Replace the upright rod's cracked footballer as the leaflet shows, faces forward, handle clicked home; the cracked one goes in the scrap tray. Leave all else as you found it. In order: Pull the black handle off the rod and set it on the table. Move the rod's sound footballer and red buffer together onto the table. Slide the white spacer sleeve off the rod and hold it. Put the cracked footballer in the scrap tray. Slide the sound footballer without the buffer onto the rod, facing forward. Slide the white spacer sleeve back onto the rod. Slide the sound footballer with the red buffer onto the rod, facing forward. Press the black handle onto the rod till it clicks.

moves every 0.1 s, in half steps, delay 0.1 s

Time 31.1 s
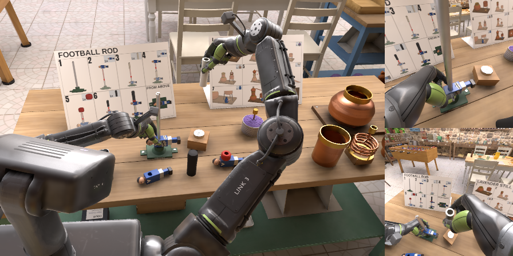C540 R513625462444582490482500598003t516537624i515566625m507545563r490543556l478542551e553617374 L480694457552585509518500402008t516469624i516435625m506456565r490459558l478459552e391665392

Lm500499498r499499499l500499498
hold
hold
L498466498m500499499r500499499
L498436500
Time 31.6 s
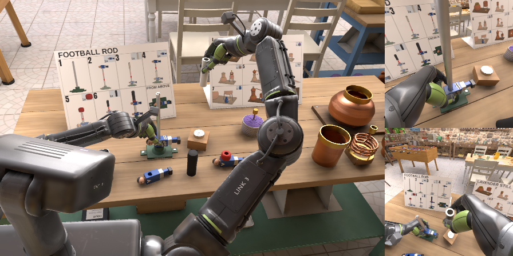C540 R513625463444582490482500598003t516537624i515566625m507545563r490543556l478542551e553617374 L480692457552585509518500402009t515469624i516436625m506455563r490458556l478458551e391664392

L496416500
L496406500
L498402500e514440500
L498402500e511418495
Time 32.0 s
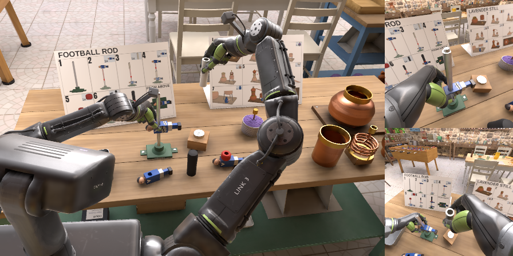C540 R513625462444582490482500598003t516537624i515566625m507545563r490543556l478542551e553617374 L480673457552585509518500402009t515470624i516436625m506455563r490457556l478458550e393653393

L496400500e509402489
L496400500e512400481
Rt500511496i502489498 L496400502e519404476
L496398502e525412471
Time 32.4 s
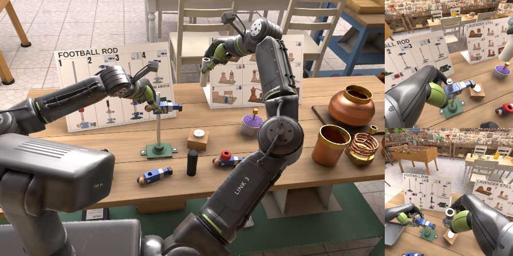C540 R513625462443582490482500598003t516538624i515566625m507545563r490543556l478542551e553617374 L481652457552585509518500402010t515470624i516436625m506455563r490457556l478458550e395632389

L496396502i503520493e533434473
L492400497e530458479
L483420472
R496498498 L470448442500504500500
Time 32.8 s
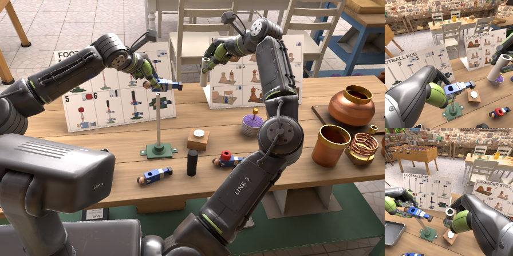C540 R513625463443582490482500598002t515538624i516566625m507545563r490543556l478542551e553617375 L479633455552585509518500402009t515470624i516436625m506455563r490457556l478458550e398621384

L454484426500506498500
L440518425500508498500
L434552442500510500500
L432570462498510500500
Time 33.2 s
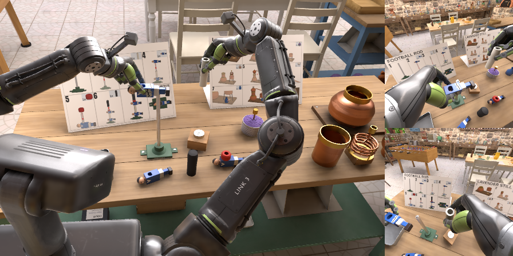C540 R513625462444582490482500598002t515538624i516566625m507545563r490543556l478542551e553617374 L467635440553585507512501401009t515470624i516436625m506455563r490457556l478458550e378622383

L433578472498508500500e414544493
L432578474498508502500e417544485
Rt503510496i501489496 L431576472498508502500t504477492e422548481
L431576472498508500500e422552475
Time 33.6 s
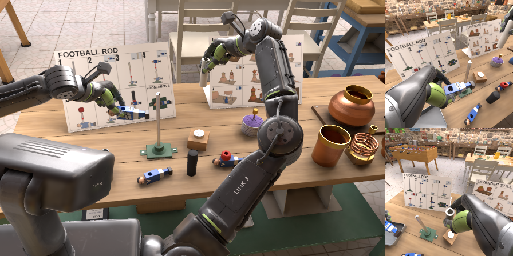C540 R513625462443582490482500598003t515538624i516566625m507545563r490543556l478542551e553617374 L453653435553585504507500400009t515470624i516436625m506455563r490457556l478458550e359633380

L430576474500508500500
L432576474500510500500
L432574474498508500500
L432574474498508500500
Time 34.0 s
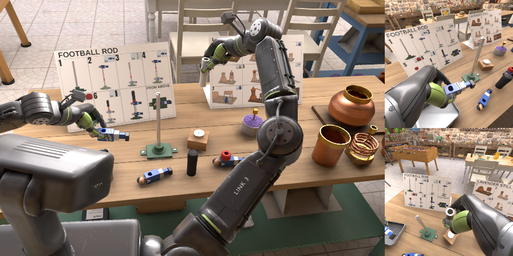C540 R513625462444582490482500598003t516538624i516566625m507545563r490543556l478542551e553617374 L438670430553585500501500400009t516470624i516436625m506455563r490457556l478458550e343645372

L432574474500508500500
L434572475500508500500e448536446
L446558480500506500500
L461540486500504500500
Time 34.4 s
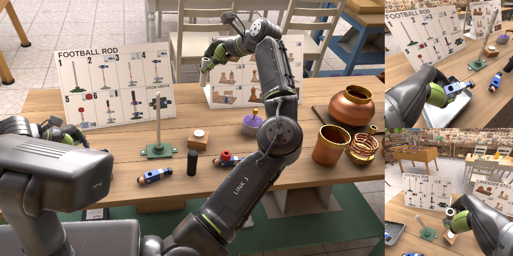C540 R513625462444582490482500598003t516538624i516566625m507545563r490543556l478542551e553618375 L424686425553585498495500400009t516470624i516436625m506455563r490457556l478458550e332653361

L479522492
hold
L498500498
hold
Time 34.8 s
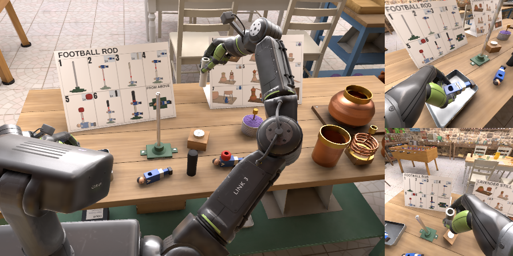C540 R513625462444582490482500598003t516538624i516566625m507545563r490543556l478542551e553618375 L421689425553585497494500400009t516470624i516436625m506455563r490457556l478458550e330655358

hold
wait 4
L500498498
hold
Lt502477492
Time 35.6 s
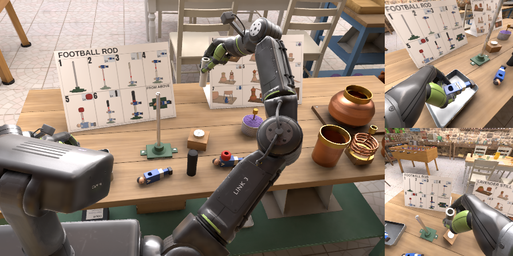C540 R513625462444582490482500598003t516538624i516566625m507545563r490543556l478542551e553617375 L421689424552585497494500400009t516469624i516436625m506455563r490457556l478458550e330655358

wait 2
L494518503499504492500
L487538507500504486500
L487544505499502490500
L494542501501502494500
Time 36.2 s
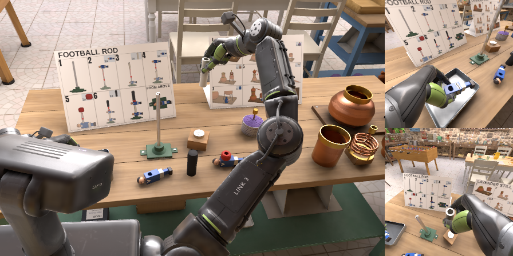C540 R513625462444582490482500598003t516538624i516566625m507545563r490543556l478542551e553618375 L420695426557582495492500400009t516469624i516436625m506455563r490457556l478458550e328660356

L498536500
L498526498500500500500t501483495i502516495
L500512496t500494499i500506499
L500504498t500501500i500499500
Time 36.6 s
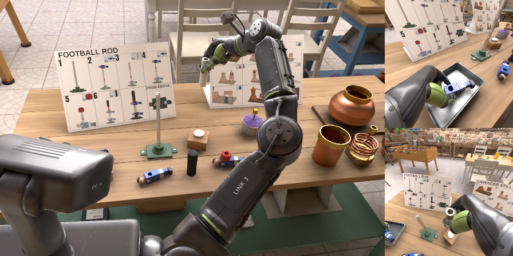C540 R513625462444582490482500598003t516538624i516566625m507545563r490543556l478542551e553618375 L420702426558581495491500400010t516470624i516436625m506455563r490457556l478458550e328663356

Lt500503500i500497500
L498498498t501504500i501495500
Lt500506500i500494500m500501505r500500503l500502504
Lt499504500i499497500m500502507r500501504l500501503
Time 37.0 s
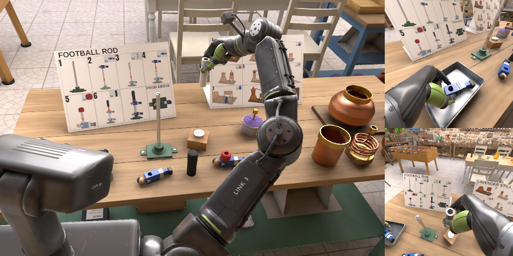C540 R513625462444582490482500598003t516538624i516566625m507545563r490543556l478542551e553618375 L420703426558581495491500400016t516474625i516431626m507455563r490457556l478458551e328663356

Li499500500m500502507r500502507l501502505
Rt501510497 Lm500500506r500501504l501501503
Lm500500505r500499503l500500502
Lm500500502r500500502l500500502
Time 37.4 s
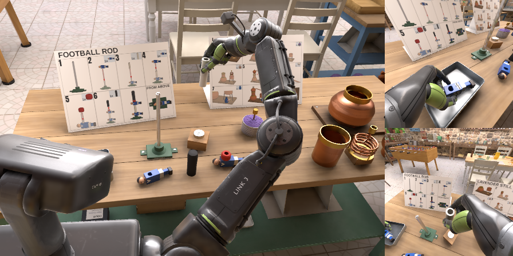C540 R513625462444582490482500598003t516537624i516566625m507545563r490543556l478542551e553618375 L420703426558581495491500400019t515477625i515430626m507457572r490459563l479460556e328663356

Lm500500502r500500502
Ll500500502
L498494498t500504500i500496500r500501501
L488474499r500501501
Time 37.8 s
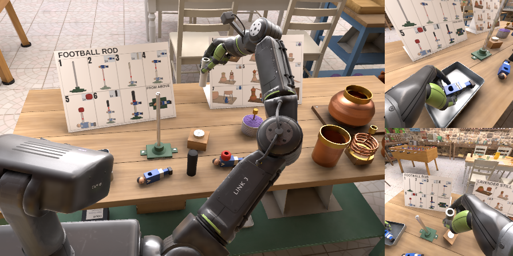C540 R513625462444582490482500598003t516537624i516565624m507545563r490543556l478542551e553618375 L420702426558581495491500400020t515478625i515429626m507457574r490459565l478460558e328663356

L480452500500498500500t500502500r500501501
L498442496500490500500l501501501e498470500
L531440491500484502500
L566458489500478504500
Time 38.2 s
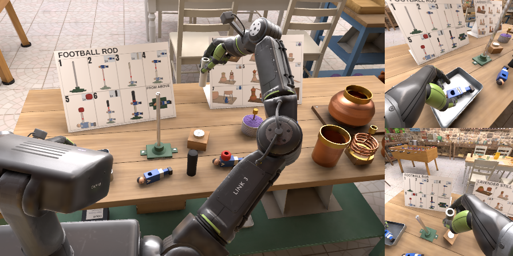C540 R513625462444582490482500598003t516537624i516565624m507545563r490543556l478542551e553617375 L420691425558581499498500400024t515480625i515426626m507457575r490460566l479461559e328657356

L590480488499472506500
L600492487500468504500
L600498487500468504500e593492591
L598504487500470504500e611490587
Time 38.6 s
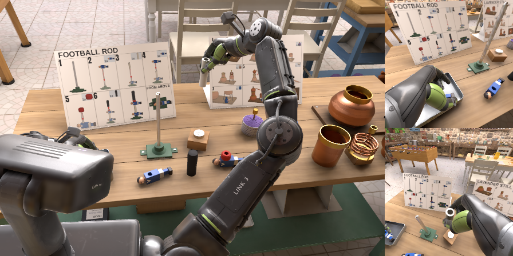C540 R513625463444582490482500598003t516537624i516565624m507545563r490543556l478542551e553617375 L441689423555583511521499402024t515480625i515426626m507457575r490460566l479461559e345655375

L598508487500470504500e622488578
L596510486500470504500
L592510486500470504500
L576508488500476502500
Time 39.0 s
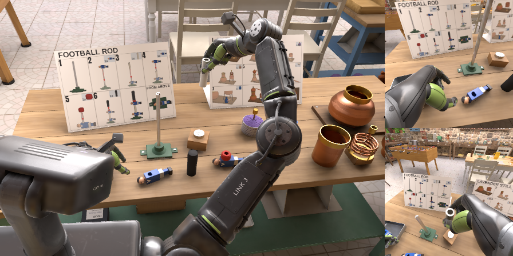C540 R513625462443582490482500598003t516537624i516565624m507545563r490543556l478542551e552618375 L463691421549585522543500409024t515480625i515426626m507457575r490460566l479461559e373654390

L553508490502484502500
L527504495502490500500
L508500497500496500500
hold
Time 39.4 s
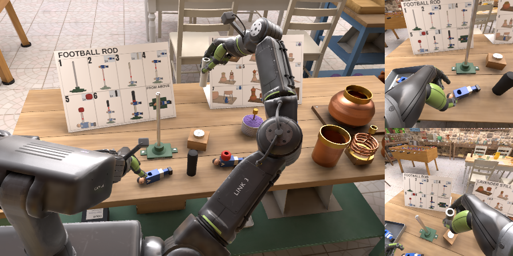C540 R513625462444582490482500598003t516537624i516565624m507545563r490543556l478542551e552618375 L470692420546585527550500413024t515480625i515426626m507457575r490460566l479461559e385655392

hold
hold
L500498498
hold
hold
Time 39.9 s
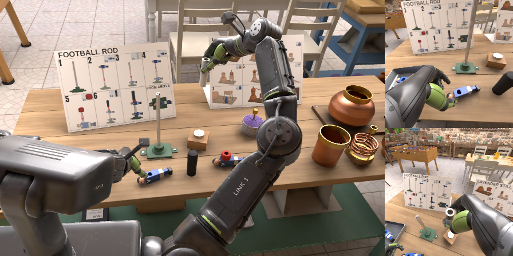C540 R513625462444582490482500598003t516537624i516565624m507545563r490543556l478542551e552618375 L471692420546585527550500413024t515480625i515426626m507457575r490460566l479461559e385654392

hold
L508512503
L517526508e518512504
L521532508e522512502
L519530508t500499500i500502500
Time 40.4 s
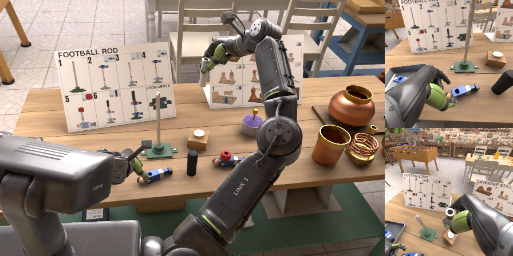C540 R513625462443582490482500598003t516537624i516565624m507545563r490543556l478542551e553617374 L473696422546585527550500413024t515480625i515426626m507457575r490460566l479461559e388656393

L513530508t500493499i500507499m500500499
L511524505t500497500i500504500m499500500
Lt501491498i501508498m500500499r500500499l500500499
L500502498t500501500i500500501m500500501r500499500l501500500
